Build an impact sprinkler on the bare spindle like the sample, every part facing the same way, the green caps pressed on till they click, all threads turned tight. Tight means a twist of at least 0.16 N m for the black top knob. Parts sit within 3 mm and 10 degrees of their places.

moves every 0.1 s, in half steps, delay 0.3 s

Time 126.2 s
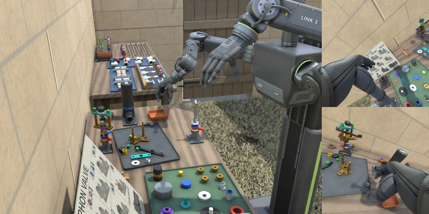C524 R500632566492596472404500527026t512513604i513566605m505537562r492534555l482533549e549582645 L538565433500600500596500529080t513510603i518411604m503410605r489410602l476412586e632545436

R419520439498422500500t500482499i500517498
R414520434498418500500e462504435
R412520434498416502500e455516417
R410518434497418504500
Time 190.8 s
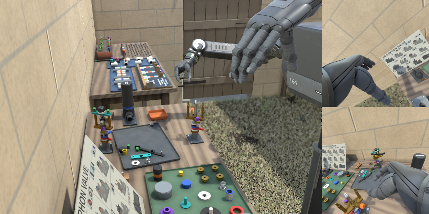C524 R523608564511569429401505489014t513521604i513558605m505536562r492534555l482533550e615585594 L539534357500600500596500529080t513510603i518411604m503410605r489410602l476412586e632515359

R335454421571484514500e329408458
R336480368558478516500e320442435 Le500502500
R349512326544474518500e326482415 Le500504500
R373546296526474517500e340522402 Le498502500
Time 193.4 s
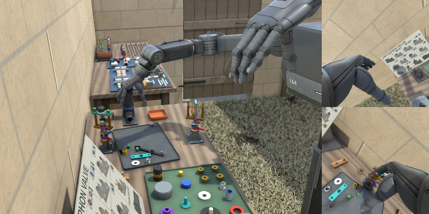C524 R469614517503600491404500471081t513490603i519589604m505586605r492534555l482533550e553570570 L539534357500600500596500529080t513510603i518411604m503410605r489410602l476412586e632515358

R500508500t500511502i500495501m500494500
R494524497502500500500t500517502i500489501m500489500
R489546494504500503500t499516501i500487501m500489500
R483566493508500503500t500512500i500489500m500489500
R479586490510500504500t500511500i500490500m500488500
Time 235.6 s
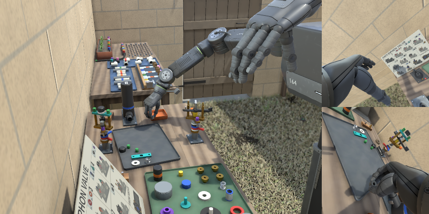C524 R487652566493599508429501430010t513529604i520550605m505553605r492533550l482533545e567569584 L539534357500600500596500529080t513510603i518411604m503410605r489410602l476412586e632515358

R588424414498418500500
R586428415498420500500r500501499l500501499
R583434419498424498500
R575440428498432498500
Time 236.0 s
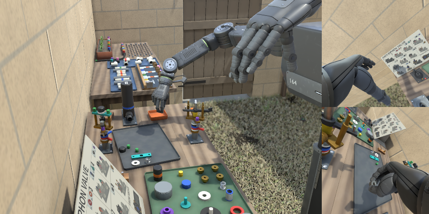C524 R499639554490599504465500406010t513529604i520550605m505553605r492534548l482534543e574564589 L539534357500600500596500529080t513510603i518411604m503410605r489410602l476412586e632515358

R568446435498440498500
R556454447498450498500
R546462455498458498500
R532474469500470500500
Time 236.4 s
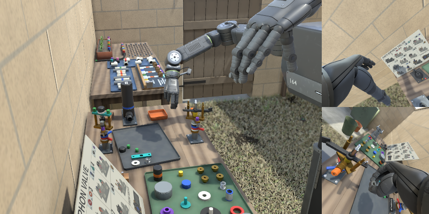C524 R512628541489599500505500400010t513529604i520550605m505553605r492535547l482535542e577562591 L539534357500600500596500529080t513510603i518411604m503410605r489410602l476412586e632515358

R519484481500482500500
hold
hold
R504498499
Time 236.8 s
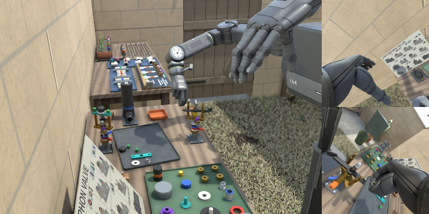C524 R518623534490599497527500404010t513529604i520550605m505553605r492535547l482535542e577561591 L539534357500600500596500529080t513510603i518411604m503410605r489410602l476412586e632515358

hold
R504500499
R510502500500500502500
R520506501499500504500
R526506502499500506500
R530508503497500508500
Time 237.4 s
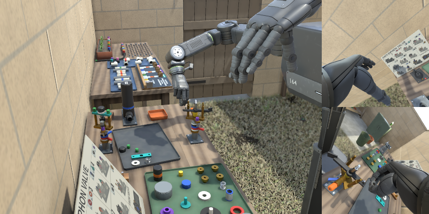C524 R519622533490599497529500404010t513529604i520550605m505553605r492535547l482535542e577561591 L539534357500600500596500529080t513510603i518411604m503410605r489410602l476412586e632515359

R524508502
R516508503
R508510501500500502500
R504510501
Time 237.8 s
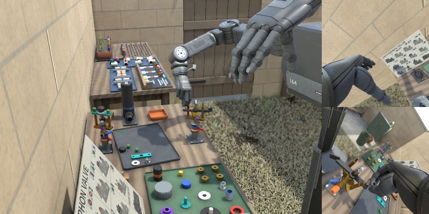C524 R522623534487599497529500404010t513529604i520550605m505553605r492535547l482535542e580561592 L539534357500600500596500529080t513510603i518411604m503410605r489410602l476412586e632515358

R502512500
R502512498
R502512498
R502514498
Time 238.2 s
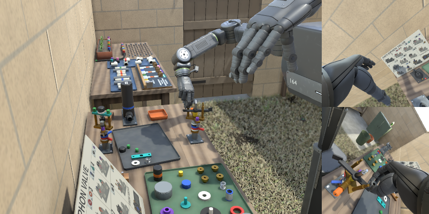C524 R524625534486599496529500404010t513529604i520550605m505553605r492535547l482535542e582561593 L539534357500600500596500529080t513510603i518411604m503410605r489410602l476412586e632515359

R502514500
R500512500
R500508500500500498500
R500506500501500494500
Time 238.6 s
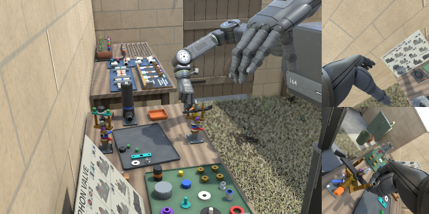C524 R524627534486599496529500404010t513529604i520550605m505553605r492535547l482535542e581561593 L539534357500600500596500529080t513510603i518411604m503410605r489410602l476412586e632515359

R500506500503500492500
R498506500503498492500
R499506494503490492500e473502489
R500504490501480492500
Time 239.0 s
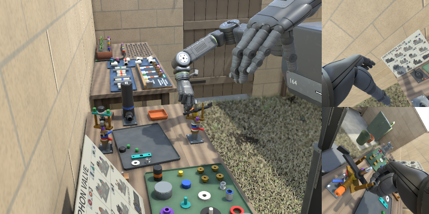C524 R524629534487599496529500404010t513529604i520550605m505552605r492535547l482535542e580561592 L539534357500600500596500529080t513510603i518411604m503410605r489410602l476412586e632515358

R504504487501472494500
R507504483501468496500
R509504483500468498500
R509502481500468498500t499511496i498494498m500496498r499501500
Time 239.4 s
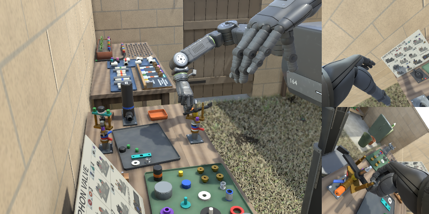C524 R523629533491600497534500406010t514529604i520550605m505551605r492535547l482535542e577562591 L539534357500600500596500529080t513510603i518411604m503410605r489410602l476412586e632515359

R511502484500468500500
R513502484500466500500
R512500488500466500500
R514498488500466500500e474496483
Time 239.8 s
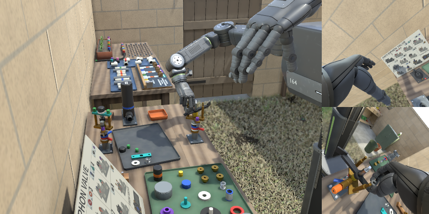C524 R524630531493600496549500413010t514528604i520550605m505551604r492535547l482535542e572563588 L539534357500600500596500529080t513510603i518411604m503410605r489410602l476412586e632515359

R516498491500468500500
R516496489500468500500
R516498491500468500500
R516498491500468500500
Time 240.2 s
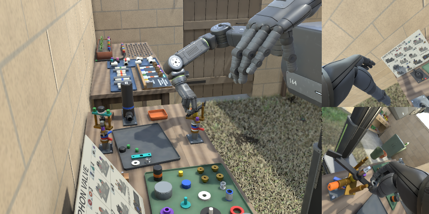C524 R526630528494600495565500424010t512528604i520550605m505552604r491536547l482535542e569563586 L539535357500600500596500529080t513510603i518411604m503410605r489410602l476412586e632515358

R517500493500468500500
R517498493500468500500
R517498495500468500500e478490484
R517498495500468500500e475478481
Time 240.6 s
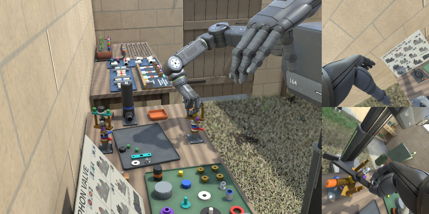C524 R528630527495600494577500437010t512528604i520550605m505552604r491536547l482535542e566563584 L539534356500600500596500529080t513510603i518411604m503410605r489410602l476412586e632515358

R519498497500468500500e475470481
R519498497500468500500e477468482 Le498498502
R520498499500468500500e479468480 Le498500502
R518498501500468500500e477468478
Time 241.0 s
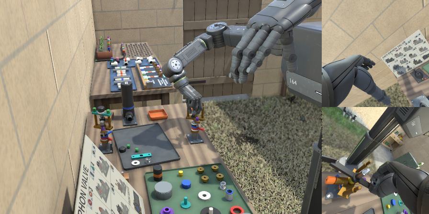C524 R531630525497600493589500454010t512528604i520550605m505552604r491536547l482535542e562560581 L539534357500600500596500529080t513510603i518411604m503410605r489410602l476412586e632515358

R518498501500468500500t502511497e481468481
R518500501500468500500e479472478
R514500502e485480483
R510498502500488500500e491490490
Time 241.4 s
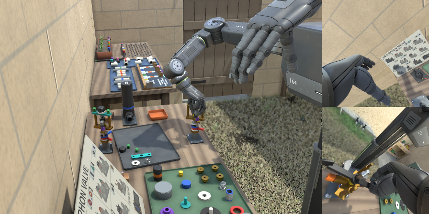C524 R534630525498600492595500469010t512528604i520550605m505552604r491536547l482535542e560556579 L539535356500600500596500529080t513510603i518411604m503410605r489410602l476412586e632515359

hold
hold
hold
R502500500t501508498i499495499m500496499
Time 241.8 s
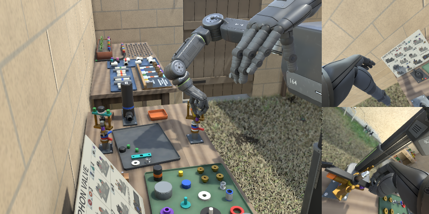C524 R536630525499600492598500482010t512528604i520550605m505552604r491536547l482535542e558553577 L539535356500600500596500529080t513510603i518411604m503410605r489410602l476412586e632515359

Rt500503499i500498499m500499499
Rt500499500i500501500m500501500
Rt500499500
Rt500498500i500502500m500502500
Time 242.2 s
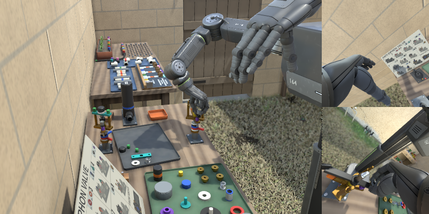C524 R536630525499600492598500482010t513528604i520550605m505552604r491536547l482535542e558553577 L539534357500600500596500529080t513510603i518411604m503410605r489410602l476412586e632515359

Rt500498500i500503500m500503500
Rt500496500i500505500m500505500
Rm500503500r500500501l500500501
Rl500499503
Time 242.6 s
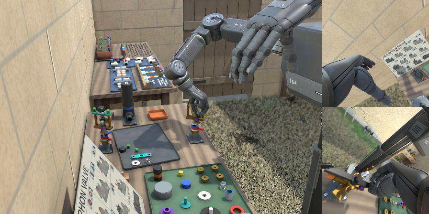C524 R536630525499600492598500482015t512526605i520552605m505554604r491536547l482535542e558553577 L539535357500600500596500529080t513510603i518411604m503410605r489410602l476412586e632515359

Rm500500501r500498505l501498505
R502496500r500499503l500499503
R500488500r501498504l501498503e497486495
R494478499r501499503l501499502e492476488
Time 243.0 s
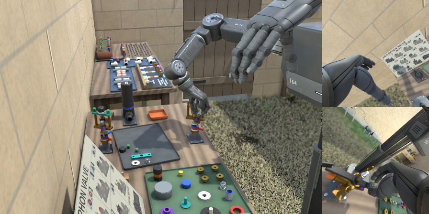C524 R536630525499600492598500482022t512522605i520557605m505557604r491536548l481535544e558553577 L539535356500600500596500529080t513510603i518411604m503410605r489410602l476412586e632515359

R475472492r500499503l501499502e478466472
R452472484e463464453
R431476478r500500502l500500501e449458430
R419482474500504500500e445464420
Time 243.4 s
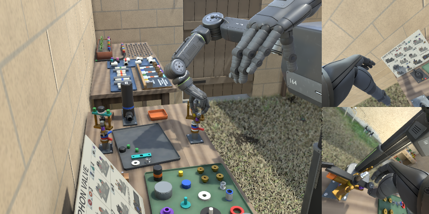C524 R535628525499600492598500482022t512522605i520557605m505557605r492534553l482532548e558551576 L539534357500600500596500529080t513510603i518411604m503410605r489410602l476412586e632515359

R427496473502524500500l500500501e463488445
R444510472502548500500e483524481
R459520477502568500500e502550514
R467524480502578500500e511558528
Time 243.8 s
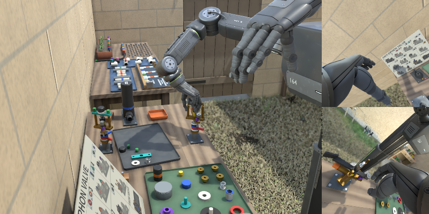C524 R524625522500600492598499481022t512522605i520557605m505557605r492533555l482532549e550544565 L539535356500600500596500529080t513510603i518411604m503410605r489410602l476412586e632515359

R469526480502582500500e517552531
R469526478502582500500e516546527
R467526478502582500500e518542527
R467526478500582500500
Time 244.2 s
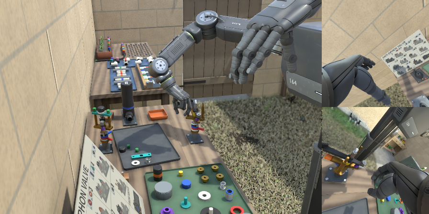C524 R517627518498600494588499453022t512522605i520557605m505557605r492533556l482532550e550550567 L539534356500600500596500529080t513510603i518411604m503410605r489410602l476412586e633515358

R467526478500582498500
R467526478500582498500e513526517 Le496498501
R467526478500582498500e510520512
R467524478500582500500e510512512
